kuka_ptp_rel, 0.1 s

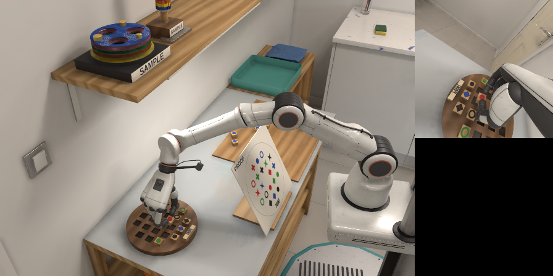R joints -7 55 62 18 66 -102, 752 201 823, -7 -8 -99, 29 95 -9, 9, tips 25 44 155, 25 85 157, 9 63 97, -14 59 86, -31 57 78. Torso joints 485. Base. Camera 368 1173 1971, 18 -78 -60, -98 -22 -2

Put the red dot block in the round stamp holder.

GRIP(0.0)
